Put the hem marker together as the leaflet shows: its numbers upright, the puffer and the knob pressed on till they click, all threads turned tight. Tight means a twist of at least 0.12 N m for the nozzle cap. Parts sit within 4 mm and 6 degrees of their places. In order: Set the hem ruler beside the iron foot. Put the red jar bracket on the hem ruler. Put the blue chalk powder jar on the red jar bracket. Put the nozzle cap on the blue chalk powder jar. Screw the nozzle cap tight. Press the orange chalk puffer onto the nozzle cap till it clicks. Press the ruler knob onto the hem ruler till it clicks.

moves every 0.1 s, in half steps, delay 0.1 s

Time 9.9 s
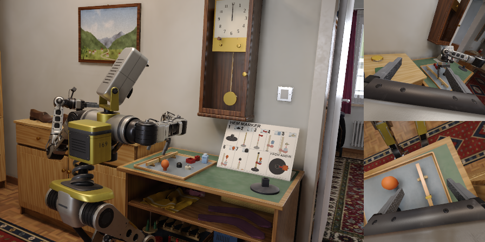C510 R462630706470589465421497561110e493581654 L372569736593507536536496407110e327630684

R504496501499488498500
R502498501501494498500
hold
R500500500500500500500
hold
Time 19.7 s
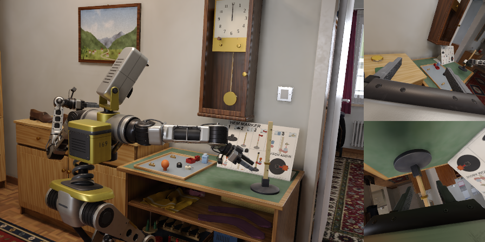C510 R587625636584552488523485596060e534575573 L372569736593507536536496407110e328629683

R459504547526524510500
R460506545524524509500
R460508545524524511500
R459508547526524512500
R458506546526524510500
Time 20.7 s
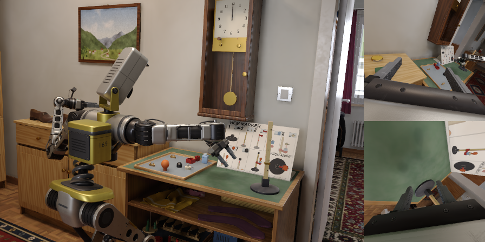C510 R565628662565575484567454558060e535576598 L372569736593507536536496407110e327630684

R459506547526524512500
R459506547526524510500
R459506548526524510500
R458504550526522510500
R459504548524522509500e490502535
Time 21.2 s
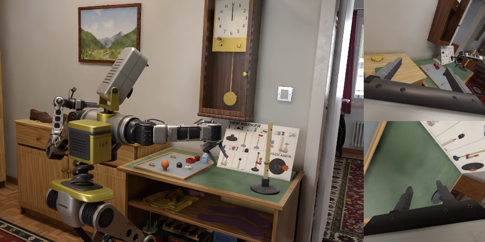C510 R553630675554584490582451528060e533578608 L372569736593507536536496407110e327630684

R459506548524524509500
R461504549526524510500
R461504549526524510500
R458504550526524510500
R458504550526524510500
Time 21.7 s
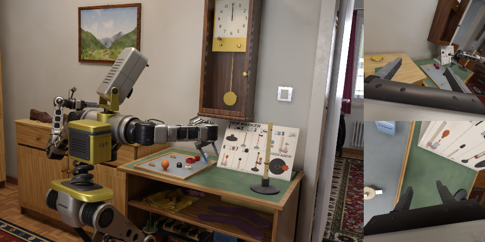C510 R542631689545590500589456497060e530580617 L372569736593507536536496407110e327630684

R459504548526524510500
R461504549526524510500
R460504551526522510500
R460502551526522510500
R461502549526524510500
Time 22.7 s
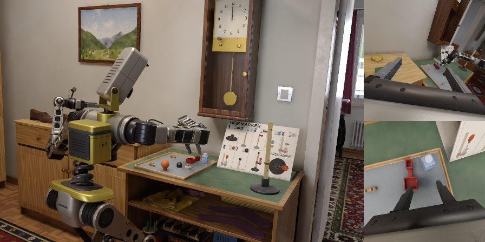C510 R520633716534590528580489441060e521587631 L372569736593507536536496407110e327630684

R467500541521518508500
R481500524511512505500
R496500507504504501500
hold
hold
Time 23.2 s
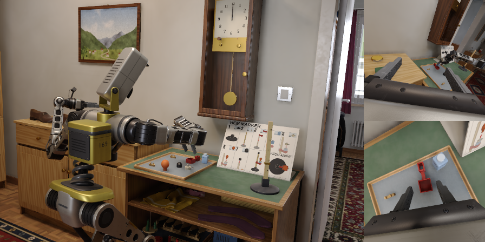C510 R514633723533588535573500432060e517589635 L372569736593507536536496407110e327630684

hold
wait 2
R503522505
R506542508500498500500
R507550510
R507548510
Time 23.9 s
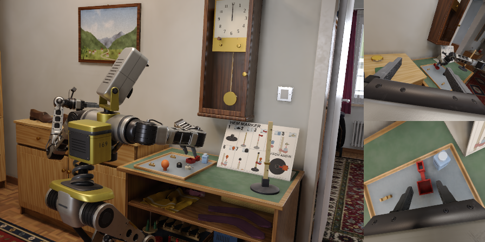C510 R515639724533588536574500432060e517591635 L372569736593507536536496407110e327630684

R506542508
R507534506
R503518503
hold
hold
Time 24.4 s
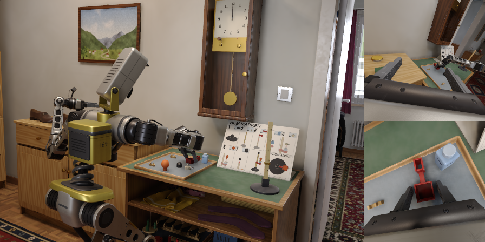C510 R517647726533588536574500433060e514596636 L372569736593507536536496407110e327630684

hold
R500500500500500500460
R500500500500500500460
R500500500500500500460
R500500500500500500490
R500500500500500500490
R500500500500500500490
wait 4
R500472500
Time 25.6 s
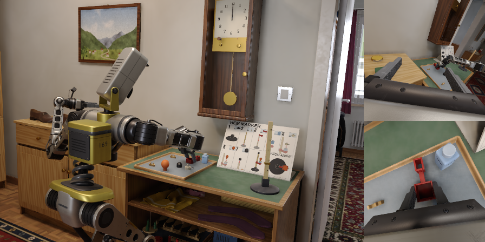C510 R517647726533588536574500433041e514596636 L372569736593507536536496407110e327630684

R503442497
R516424482500506500500
R531422463500512500500
R545428446500516500500
R554438435500518500500
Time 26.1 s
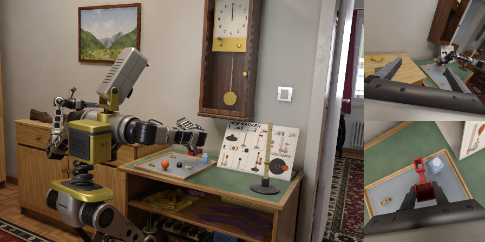C510 R520632722534587535571500429041e519589633 L372569736593507536536496407110e327630684

R557442431500520500500
R557442431498522499500
R557444431498520501500
R557444431500520500500
R558444429500520500500
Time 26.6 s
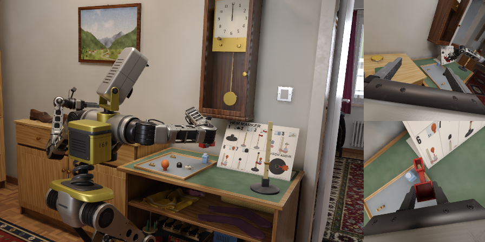C510 R536616703540587527557500418041e528582619 L372569736593507536536496407110e327630684

R557444431500522500500
R557444431498522499500
R555444431498520499500e513472456
R555444431500520500500e510468457
R555444431500520500500
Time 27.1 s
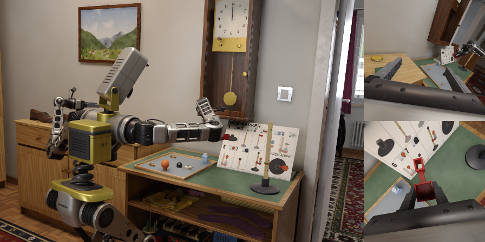C510 R551600684545587519539500408041e533576606 L372569736593507536536496407110e328629683

R557444431500520500500
R557442431500520500500
R557444431500522500500
R555444431498520499500
R555444431498520499500
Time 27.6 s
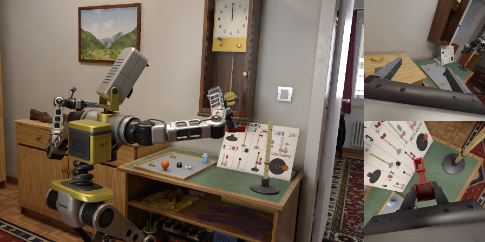C510 R567585665547588510521501402041e535569595 L372569736593507536536496407110e327630684

R555442431500520500500e497466476
R555444431500520500500e495462476
R553444432501520498500
R549450439501518498500
R542456448498516499500
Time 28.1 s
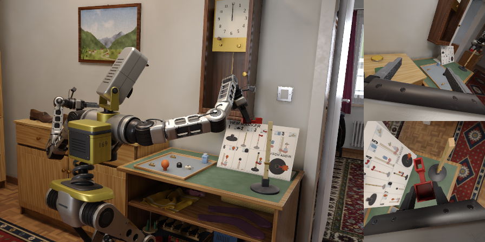C510 R582569646548588501502500400041e534561589 L372569736593507536536496407110e328630683

R536464456498514499500
R529472465501510498500
R516484480501506498500
hold
hold
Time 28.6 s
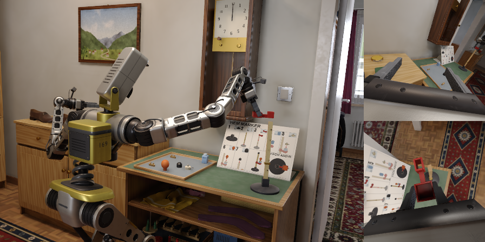C510 R591560635548588496491500400041e532556590 L372569736593507536536496407110e328630683

hold
R500500500
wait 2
R495502480
R494506463
R494512469499500502500
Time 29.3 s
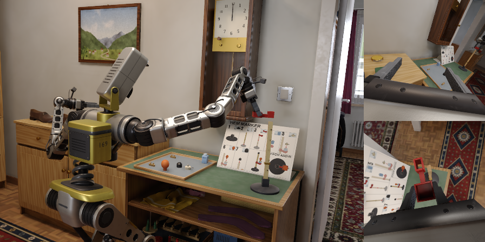C510 R590560633548587495491500400041e533557588 L372569736593507536536496407110e328630683

R498516487
R499516498
R501514498
R500516500
R499518502
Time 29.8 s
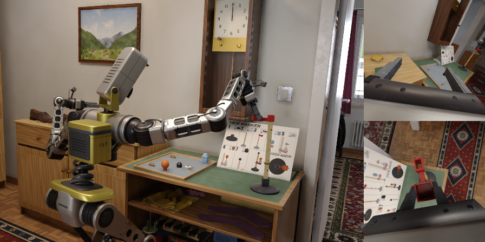C510 R590564629548588495491500400041e533560583 L372569736593507536536496407110e328630683

R500512500
hold
hold
hold
R500526500
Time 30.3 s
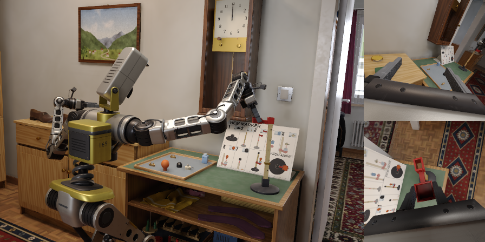C510 R590567629548588495491500400041e534561582 L372569736593507536536496407110e328630683

R500554500
R502570501
R500572500
R500572500
R500572500
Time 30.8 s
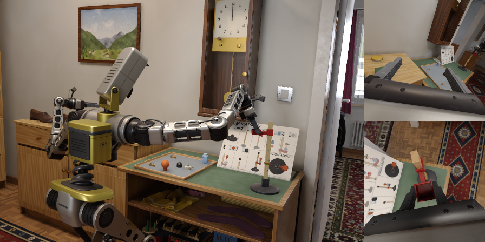C510 R590582629548588495491499400041e534568576 L372569736593507536536496407110e328630683

R500572500
R500572500
R500574500
R500572500
R500564500
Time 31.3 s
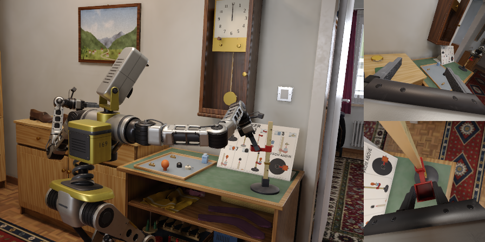C510 R590603629548588495491499400041e534575570 L372569736593507536536496407110e328630683

R500554500
R500538500
R500522500
R498510499
hold
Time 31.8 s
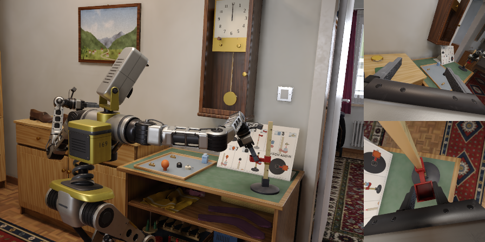C510 R590614629548588495491500400041e533578568 L372569736593507536536496407110e328630683

hold
hold
R500498500500500500519
hold
hold
hold
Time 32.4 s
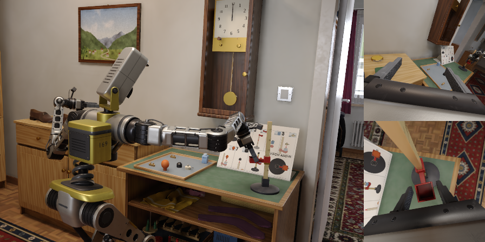C510 R590614629548588495491500400060e533578567 L372569736593507536536496407110e328630683

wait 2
R487476502
R472454511500498500500
R458460538500488500500
R449482567500476500500e505490526
R448504585499468502500e508492538
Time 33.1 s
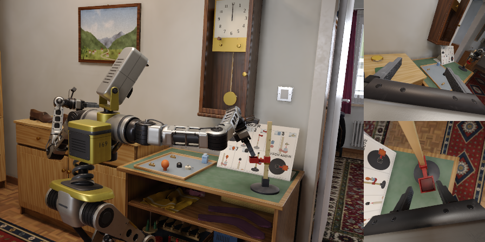C510 R584607633548588497495500400060e533577569 L372569736593507536536496407110e328630683

R450516594499466502500
R452524594500466500500
R452524594500464500500
R452524594499464502500
R452524594499464502500
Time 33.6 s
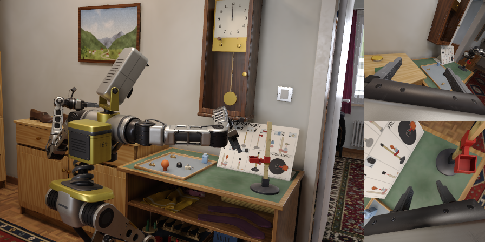C510 R570611658546588512526499404060e536577581 L372569736593507536536496407110e327630684

R452524592500464500500
R452522592502466501500
R450522594501466502500e494502563
R450524594499464502500
R451522592500464500500
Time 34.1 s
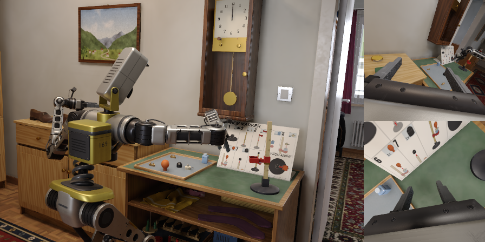C510 R557617684538589526557499418060e535579598 L372569736593507536536496407110e327630684

R451524592500466500500
R451522592502466501500
R451522590502466501500
R456520579500468500500
R462516568500472500500
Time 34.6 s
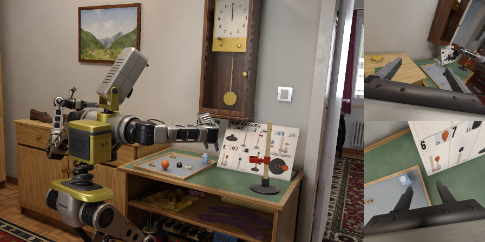C510 R543624709527589537581500441060e529581617 L372569736593507536536496407110e327630684

R469512556502480501500
R477510543502484501500
R487506523
hold
R500500500500500500500
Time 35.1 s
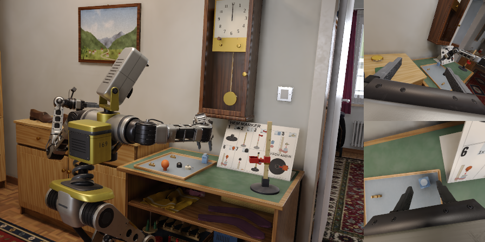C510 R536627723520589541590500457060e523583628 L372569736593507536536496407110e327630684

hold
hold
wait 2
R503520505500498500494
R505542510500496500500
R505552512500496500500
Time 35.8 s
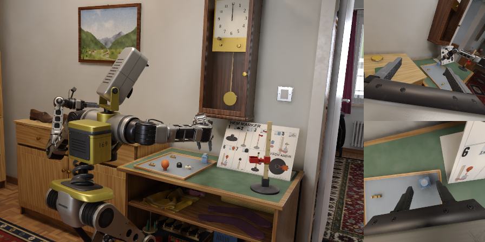C510 R536629723520589541590500457054e523584629 L372569736593507536536496407110e327630684

R505548512500496500500
R504542509
R504534507
R503518503
hold
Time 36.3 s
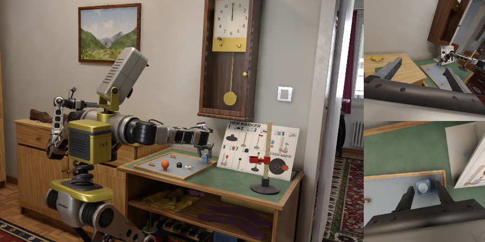C510 R537641726518589541591500460054e520589632 L372569736593507536536496407110e327630684

hold
R500500500
R500500500500500500460
R500500500500500500460
R500500500500500500460
R500500500500500500490
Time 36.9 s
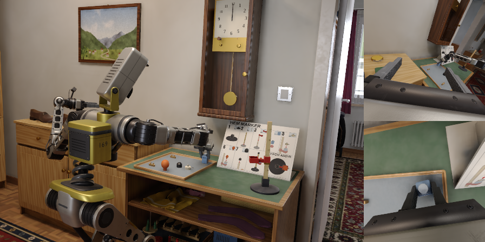C510 R537642726518589541591500460033e520590632 L372569736593507536536496407110e327630684

R500500500500500500490
R500500500500500500490
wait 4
R500472500
R502442494500502500500
R513428470500512500500
R525434443500522500500
R535448421501530498500
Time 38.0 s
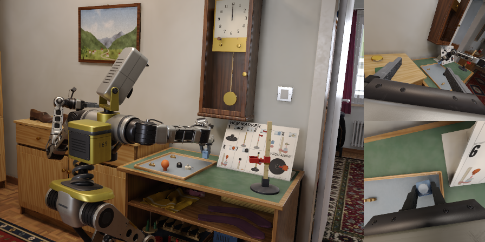C510 R538632724520589541590500456033e522585629 L372569736593507536536496407110e327630684

R539462407501536498500
R543470402500536500500
R543472402500536500500
R541472402500538500500
R541470402501538498500
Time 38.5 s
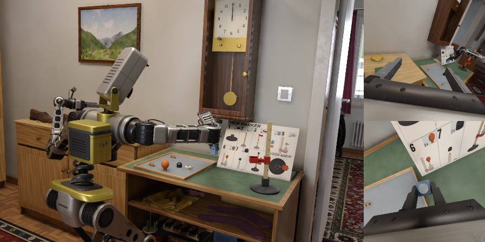C510 R549620699533588533572500430033e532580609 L372569736593507536536496407110e328630684

R541468402501538498500e514482429
R541470402500538500500e509484434
R539472401498536499500e505486433
R539470401498536499500
R539468401500538500500
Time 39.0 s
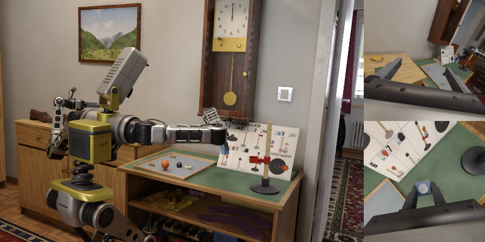C510 R560612672544588521543499410033e536577590 L372569736593507536536496407110e328630683

R541470402501538498500
R539472401501536498500
R537470402500536500500
R534472412500532500500
R530476425501528498500
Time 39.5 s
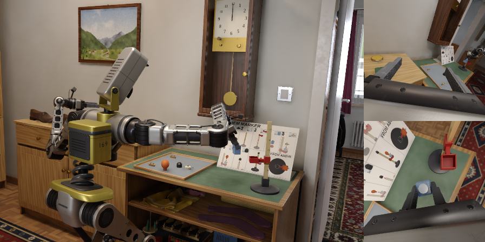C510 R570604645549587505510500400033e534575573 L372569736593507536536496407110e328630684

R524482440499524498500
R517486455498518499500
R509492476500510500500
hold
hold
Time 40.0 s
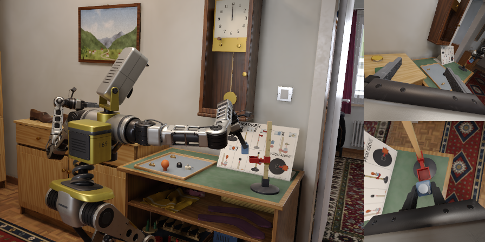C510 R576599630549587495490500400033e533575566 L372569736593507536536496407110e328630684

R500500500
hold
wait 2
R526500497
R549502495500498500500
R551508496
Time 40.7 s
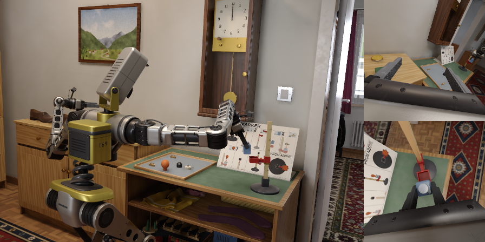C510 R580599630549587495491500400033e533575567 L372569736593507536536496407110e328630684

R538512497
R521514498
R508516500
R501518498
R500518500
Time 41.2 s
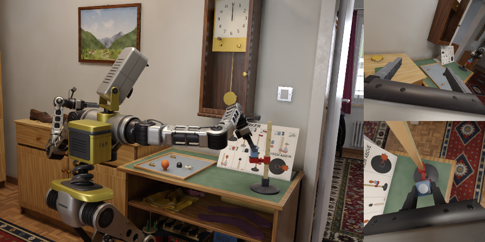C510 R587603629550587496491500400033e533575568 L372569736593507536536496407110e328630684

R500520500
R500522500
R500514500
R500504500
hold
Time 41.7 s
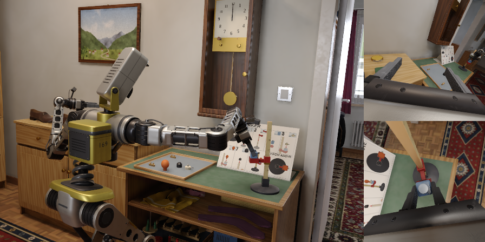C510 R587608629550587496491500400033e533577567 L372569736593507536536496407110e328630684

hold
R501500498500500500521
hold
R500500500
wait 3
R485476502
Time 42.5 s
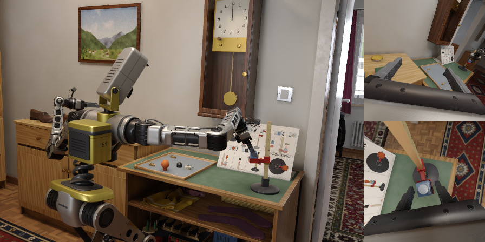C510 R587608629550587496491500400054e533577566 L372569736593507536536496407110e328630684

R464454508499498502500
R441466531500496506500
R424498553499494512500e507488533
R418522566497492516500
R420534568499492516500
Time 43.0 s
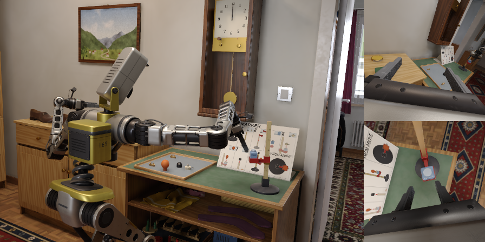C510 R575602636546589497494500400054e534575570 L372569736593507536536496407110e328630684

R422540569499492516500
R422540569499492518500
R420540568499492518500
R420540568499492518500
R422538569501492517500
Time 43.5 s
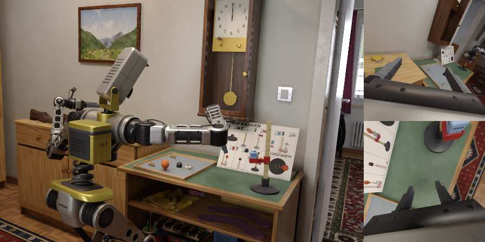C510 R553613654531595499502498400054e536576585 L372569736593507536536496407110e327630684

R422538569501492517500e496508563
R420540568499492516500
R420540568499492516500
R422538569499492518500
R424536568499492516500
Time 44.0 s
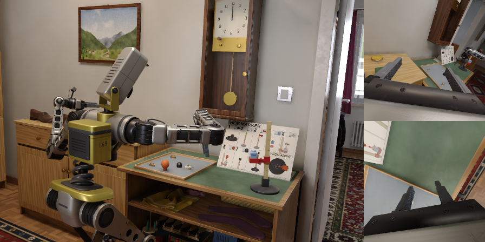C510 R531624673516599500510498401054e534580603 L372569736593507536536496407110e328630683

R430534561500494515500
R437530553502494515500
R450524542501494511500
R464516531500496506500
R480508517501498504500
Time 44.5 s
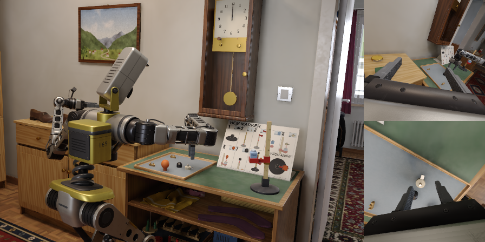C510 R513632689502600500516499401054e528585619 L372569736593507536536496407110e328630683

hold
R500500500
hold
hold
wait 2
R499522502
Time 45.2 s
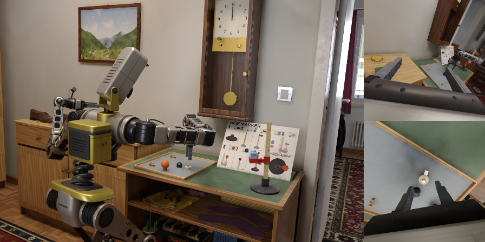C510 R510633691500600500517500401054e527586621 L372569736593507536536496407110e328630683

R499544502
R499554502
R499550502
R500544500
R500534500
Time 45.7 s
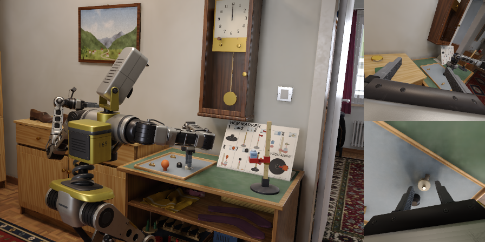C510 R510645692500600500517500401054e526591621 L372569736593507536536496407110e328630683

R500518500
hold
R500500500
hold
R500500500500500500460
R500500500500500500460
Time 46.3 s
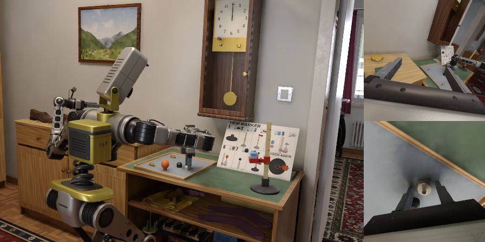C510 R510648692500600500517500401049e526593621 L372569736593507536536496407110e328630683

R500500500500500500467
hold
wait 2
R500470500
R502440499500496500500
R512432489500484500500
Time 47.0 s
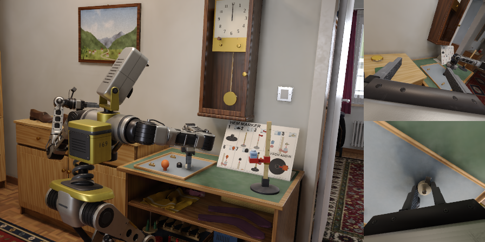C510 R511644692500600500518500402033e526592621 L372569736593507536536496407110e328630683

R522442481498470499500
R528458477498464501500
R528470477498462501500
R528478475500462500500
R528480477500464500500
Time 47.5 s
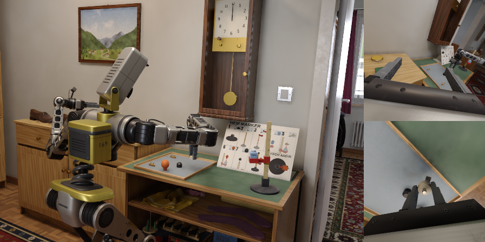C510 R517631686500600499546499411033e529585617 L372569736593507536536496407110e328630683

R528482477498464499500
R528480477498462499500
R528480477498462501500
R530480475498464501500
R530482475498464499500
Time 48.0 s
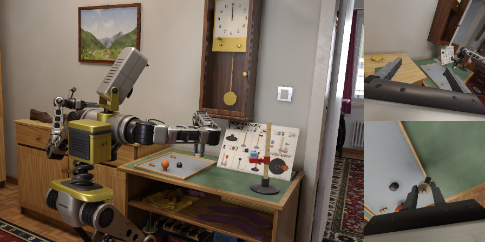C510 R524626680500600498574499433033e532582610 L372569736593507536536496407110e328630683

R528480477500462500500
R528480477500462500500
R528480477498462499500
R528482477498462499500
R528482477498464501500
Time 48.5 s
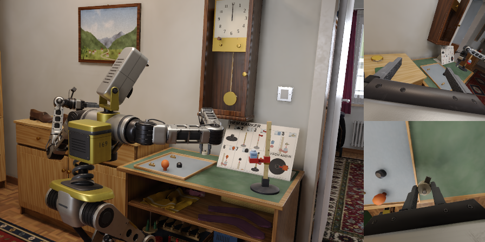C510 R532621673501600497593498463033e534580604 L372569736593507536536496407110e328630683

R529480477499464502500
R529480477500462500500
R528480475498462499500
R528480477498462499500
R529480477500462500500
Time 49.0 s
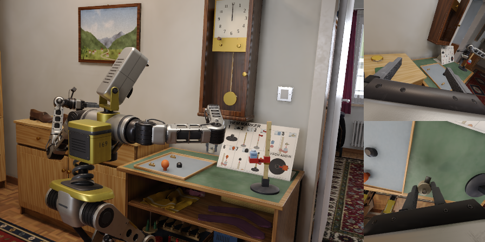C510 R540615667501600496600498499033e535577599 L372569736593507536536496407110e328630683

R530482475500464500500
R528482477498464499500
R528480477498462499500
R528480477498462499500
R530480475498462501500e500486485
